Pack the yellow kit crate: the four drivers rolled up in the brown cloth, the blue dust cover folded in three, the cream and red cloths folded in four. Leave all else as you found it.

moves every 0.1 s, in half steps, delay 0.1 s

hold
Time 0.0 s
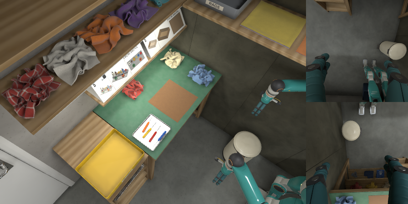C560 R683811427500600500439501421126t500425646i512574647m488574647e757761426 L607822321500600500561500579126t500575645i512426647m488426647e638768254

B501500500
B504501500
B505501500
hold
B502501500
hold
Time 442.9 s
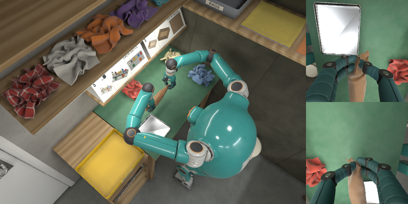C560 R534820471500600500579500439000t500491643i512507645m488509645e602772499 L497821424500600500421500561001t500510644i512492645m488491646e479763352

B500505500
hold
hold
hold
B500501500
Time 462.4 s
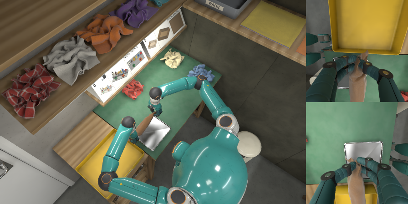C560 R509820417500600500579500439000t500491643i512507645m488509645e577772444 L473821369500600500421500561001t500510644i512492645m488491646e454763297

hold
B500502500
hold
B500502500
hold
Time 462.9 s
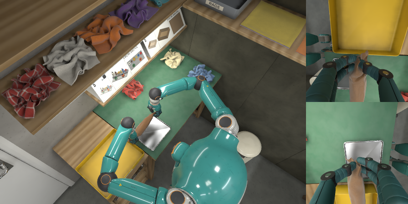C560 R509820416500600500579500439000t500491643i512507645m488509645e577772443 L472821369500600500421500561001t500510644i512492645m488491646e454763297

hold
hold
B500501500
B500504500
B500507500
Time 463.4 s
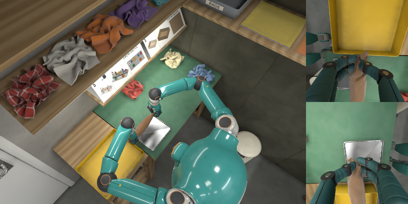C560 R508820416500600500579500439000t500491643i512507645m488509645e576772443 L472821368500600500421500561001t500510644i512492645m488491646e453763296

B500509500
B500509500
B500508500
B500506500
hold
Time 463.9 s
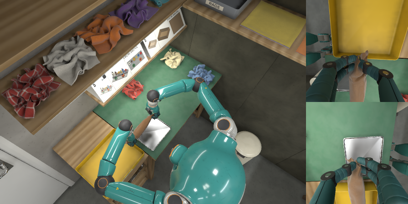C560 R506820412500600500579500439000t500491643i512507645m488509645e574772440 L469821365500600500421500561001t500510644i512492645m488491646e451763293

hold
B500500500
hold
B500501500
B500502500
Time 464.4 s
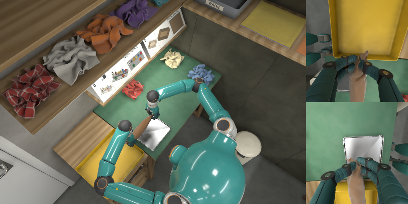C560 R505820412500600500579500439000t500491643i512507645m488509645e573772439 L469821364500600500421500561001t500510644i512492645m488491646e450763292

B500502500
B500502500
B500503500
B500503500
B500503500
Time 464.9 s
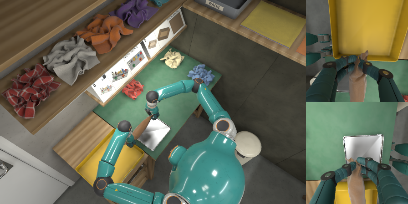C560 R505820411500600500579500439000t500491643i512507645m488509645e573772438 L468821363500600500421500561001t500510644i512492645m488491646e450763291

B500503500
B500504500
B500504500
B500504500
B500504500
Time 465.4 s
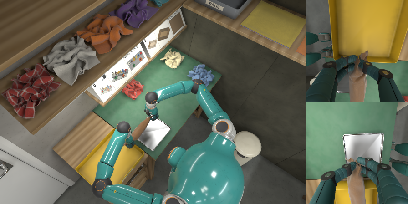C560 R503820409500600500579500439000t500491643i512507645m488509645e572772437 L467821362500600500421500561001t500510644i512492645m488491646e448763290

B500505500
B500505500
B500505500
B500505500
B500505500
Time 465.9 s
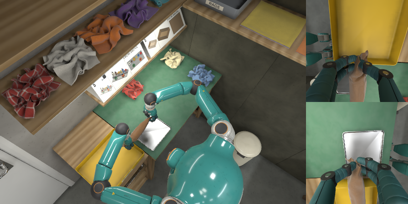C560 R502820407500600500579500439000t500491643i512507645m488509645e570772434 L465821360500600500421500561001t500510644i512492645m488491646e447763288

B500505500
B500506500
B500506500
B500505500
B500505500
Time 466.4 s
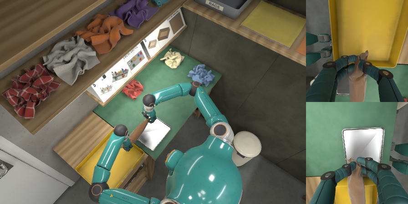C560 R500820405500600500579500439000t500491643i512507645m488509645e568772432 L463821357500600500421500561001t500510644i512492645m488491646e445763285

B500505500
B500506500
B500506500
B500505500
B500505500
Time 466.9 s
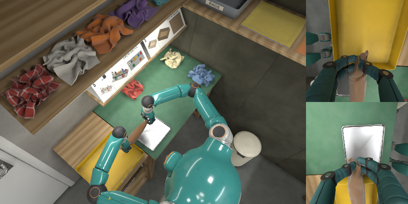C560 R498820402500600500579500439000t500491643i512507645m488509645e566772430 L462821355500600500421500561001t500510644i512492645m488491646e443763283

B500505500
B500505500
B500504500
B500504500
B500504500
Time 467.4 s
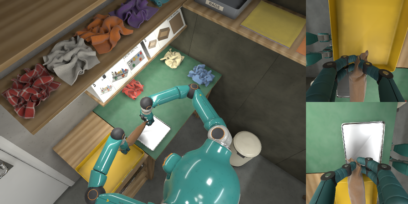C560 R496820400500600500579500439000t500491643i512507645m488509645e565772428 L460821353500600500421500561001t500510644i512492645m488491646e442763281

B500504500
B500503500
B500503500
B500503500
B500503500
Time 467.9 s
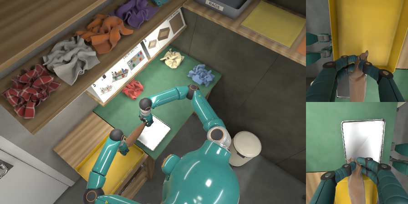C560 R495820399500600500579500439000t500491643i512507645m488509645e564772426 L459821351500600500421500561001t500510644i512492645m488491646e440763279

hold
B500502500
hold
B500501500
hold
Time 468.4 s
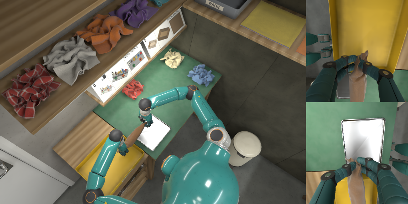C560 R495820398500600500579500439000t500491643i512507645m488509645e563772425 L458821351500600500421500561001t500510644i512492645m488491646e440763278

hold
B500501500
B500503500
B500506500
B500508500
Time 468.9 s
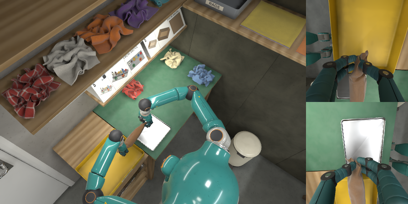C560 R494820397500600500579500439000t500491643i512507645m488509645e563772425 L458821350500600500421500561001t500510644i512492645m488491646e439763278

B500509500
B500508500
B500507500
B500504500
hold
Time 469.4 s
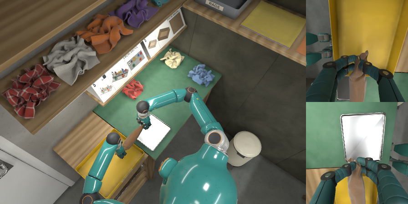C560 R492820394500600500579500439000t500491643i512507645m488509645e560772421 L455821347500600500421500561001t500510644i512492645m488491646e437763274

hold
B500501500
hold
hold
B500502500
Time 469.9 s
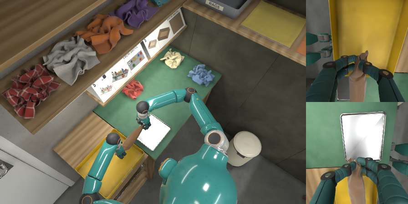C560 R491820393500600500579500439000t500491643i512507645m488509645e560772421 L455821346500600500421500561001t500510644i512492645m488491646e436763274

hold
B500502500
B500503500
B500504500
B500504500
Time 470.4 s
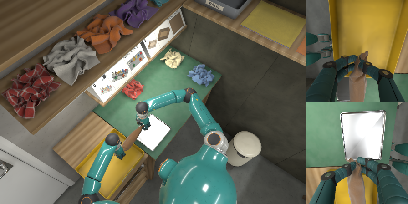C560 R491820393500600500579500439000t500491643i512507645m488509645e559772420 L454821345500600500421500561001t500510644i512492645m488491646e436763273

B500503500
B500503500
B500504500
B500505500
B500505500
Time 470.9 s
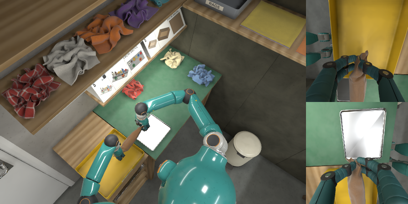C560 R490820391500600500579500439000t500491643i512507645m488509645e558772418 L453821344500600500421500561001t500510644i512492645m488491646e434763272

B500505500
B500505500
B500505500
B500505500
B500505500
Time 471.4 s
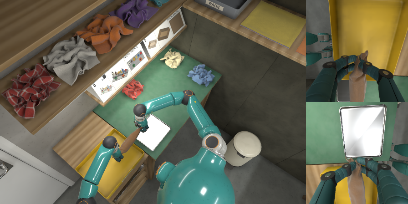C560 R488820389500600500579500439000t500491643i512507645m488509645e556772416 L451821341500600500421500561001t500510644i512492645m488491646e433763269

B500505500
B500505500
B500505500
B500506500
B500506500
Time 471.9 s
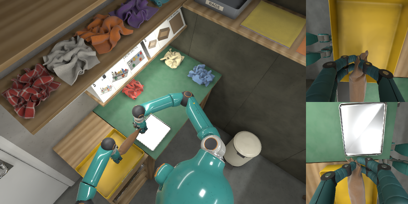C560 R486820387500600500579500439000t500491643i512507645m488509645e554772414 L450821339500600500421500561001t500510644i512492645m488491646e431763267

B500505500
B500505500
B500505500
B500505500
B500505501
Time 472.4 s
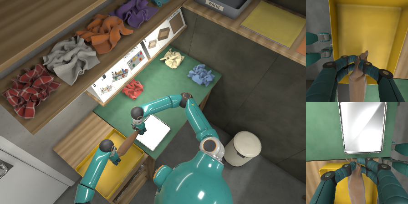C560 R484820384500600500579500439000t500491643i512507645m488509645e552772412 L448821337500600500421500561001t500510644i512492645m488491646e429763265

B500505500
B500505500
B500504500
B500504500
B500504500
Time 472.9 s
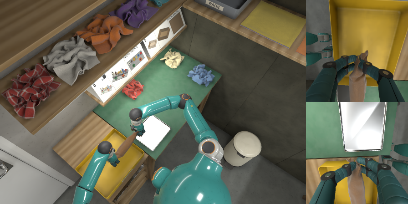C560 R483820382500600500579500439000t500491643i512507645m488509645e551772410 L446821335500600500421500561001t500510644i512492645m488491646e428763263

B500504500
B500503500
B500503500
B500503500
hold
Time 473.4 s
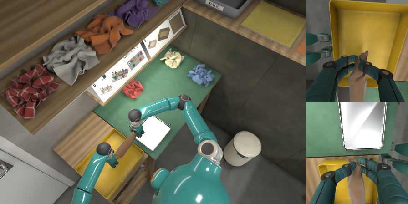C560 R481820380500600500579500439000t500491643i512507645m488509645e550772408 L445821333500600500421500561001t500510644i512492645m488491646e427763261

B500502500
hold
B500501500
hold
B500501500
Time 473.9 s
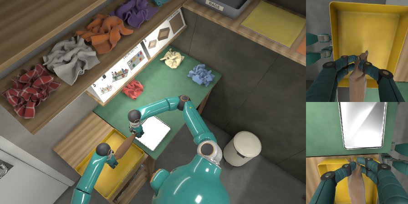C560 R481820380500600500579500439000t500491643i512507645m488509645e549772407 L444821332500600500421500561001t500510644i512492645m488491646e426763260

hold
B500503500
B500505500
hold
hold
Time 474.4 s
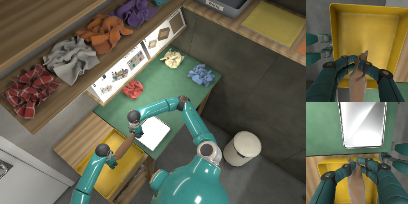C560 R480820379500600500579500439000t500491643i512507645m488509645e548772406 L444821331500600500421500561001t500510644i512492645m488491646e425763259

hold
hold
hold
hold
R497500498 L497500498
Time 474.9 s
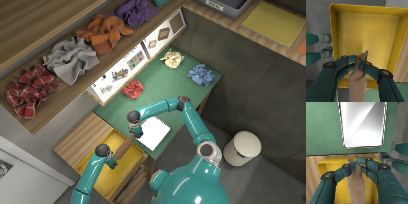C560 R480820379500600500579500439000t500491643i512507645m488509645e548772406 L444821331500600500421500561001t500510644i512492645m488491646e425763259

R496500495 L495500496
R493500493 L493500493
R491500491 L491500491
R491500491 L491500491
R491500491 L491500491
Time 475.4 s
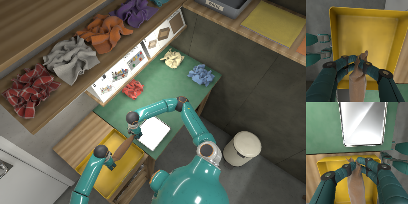C560 R478821377500600500579500439000t500491643i512507645m488509645e546772405 L442821330500600500421500561001t500510644i512492645m488491646e425763258

R492500494 L491500491
R492500494 L491502491
R491500491 L493502493
R491500491 L493502493
R493502493 L490500493
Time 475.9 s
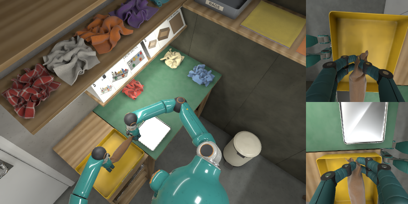C560 R476821375500600500579500439000t500491643i512507645m488509645e544772404 L440821328500600500421500561001t500510644i512492645m488491646e424763255

R492502494 L490500493
R492502494 L490502493
R491502491 L493502493
R491502491 L493502493
R493502493 L490502493
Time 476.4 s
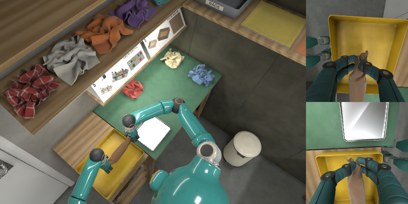C560 R474821373500600500579500439000t500491643i512507645m488509645e541773403 L437822326500600500421500561001t500510644i512492645m488491646e423764253

R492502494 L490502493
R492502494 L493502493
R490504493 L493502493
R491504491 L490504493
R493502493 L490504493
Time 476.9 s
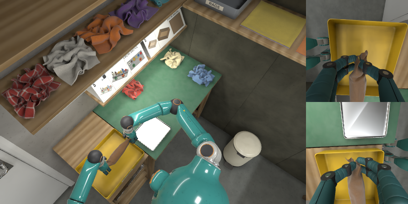C560 R471822371500600500579500439000t500491643i512507645m488509645e538773402 L435822324500600500421500561001t500510644i512492645m488491646e423764250

R492502494 L491504491
R492504494 L493502493
R492504494 L492504494
R492504494 L491504496
R492504494 L490504493
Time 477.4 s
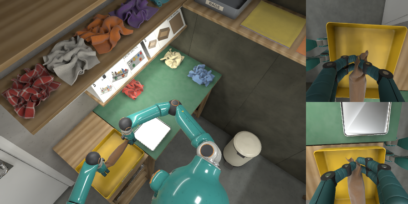C560 R469823369500600500579500439000t500491643i512507645m488509645e536774400 L433824322500600500421500561001t500510644i512492645m488491646e423764248

R492506494 L492504494
R492506494 L492506494
R492506494 L492506494
R492506494 L492506494
R494508495 L494508495
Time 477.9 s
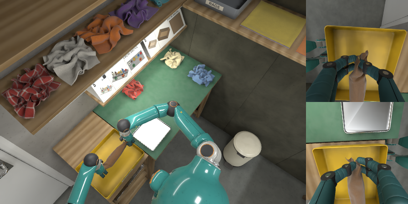C560 R467825368500600500579500439000t500491643i512507645m488509645e534774399 L430825320500600500421500561001t500510644i512492645m488491646e422765247

R495508496 L494508495
R495508496 L494508495
R494508495 L494508495
R494508495 L494508495
R495508496 L492508497
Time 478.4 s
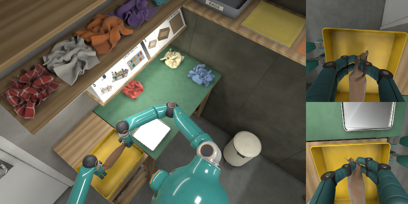C560 R465827366500600500579500439000t500491643i512507645m488509645e532776398 L429827319500600500421500561001t500510644i512492645m488491646e422766245

R495510496 L494508498
R494510498 L497510498
R494508498 L495510496
R495508496 L495510496
R495510496 L495508496
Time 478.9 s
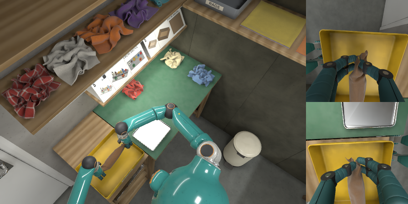C560 R464830366500600500579500439000t500491643i512507645m488509645e531777397 L427830318500600500421500561001t500510644i512492645m488491646e422767244

R497510498 L494508498
R496510499 L496510499
R496510499 L496510499
R496510499 L496510499
R496510499 L496510499
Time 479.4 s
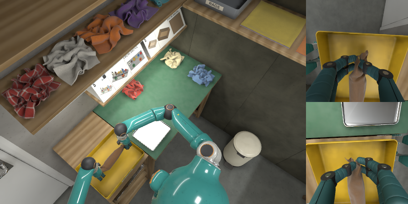C560 R462832365500600500579500439000t500491643i512507645m488509645e530778396 L426833318500600500421500561001t500510644i512492645m488491646e422768244

R496510499 L496510499
R496510499 L496510499
R496510502 L497510500
R496510502 L496510502
R498510503 L495510504
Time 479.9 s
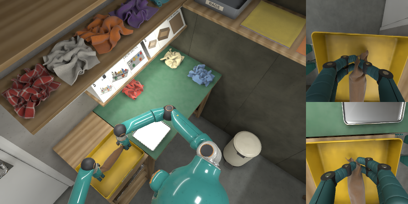C560 R461835365500600500579500439000t500491643i512507645m488509645e529779395 L425835318500600500421500561001t500510644i512492645m488491646e422770244

R498510503 L496510502
R495510504 L496510502
R495510504 L496510502
R496510502 L495510504
R495510504 L495508504
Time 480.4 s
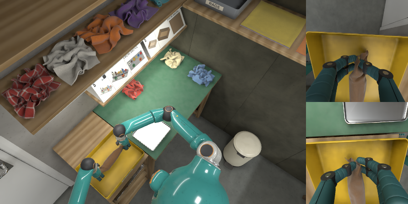C560 R460838366500600500579500439000t500491643i512507645m488509645e529781394 L424838319500600500421500561001t500510644i512492645m488491646e423771245

R495508504 L495508504
R495508504 L495510504
R495508504 L495510504
R494508505 L495508504
R494508505 L494508505
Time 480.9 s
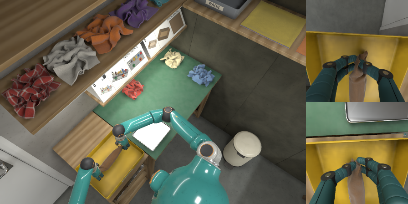C560 R459841367500600500579500439000t500491643i512507645m488509645e528782393 L422841320500600500421500561001t500510644i512492645m488491646e423773246

R494508505 L494506505
R494506505 L494506505
R493504507 L493506507
R491506506 L493506507
R492506504 L491506506
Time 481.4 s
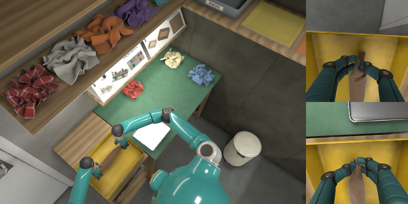C560 R457842369500600500579500439000t500491643i512507645m488509645e527782392 L420843321500600500421500561001t500510644i512492645m488491646e423774248

R494506505 L492506504
R493504507 L494504505
R493504507 L493502507
R493502507 L490502507
R493504507 L491504506
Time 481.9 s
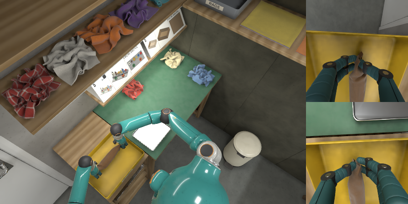C560 R455844370500600500579500439000t500491643i512507645m488509645e526783391 L418844323500600500421500561001t500510644i512492645m488491646e424774250

R491504506 L493504507
R491504506 L491504506
R491502506 L491502506
R493504507 L493504507
R493504507 L493504507
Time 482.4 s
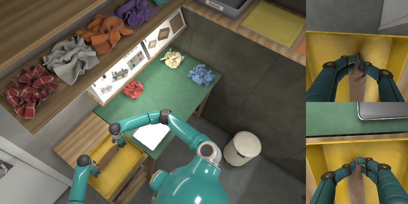C560 R452845372500600500579500439000t500491643i512507645m488509645e524783390 L416845325500600500421500561001t500510644i512492645m488491646e424775252

R493504507 L491504506
R491504506 L491502506
R491504506 L493504507
R493504507 L493504507
R493504507 L491504506
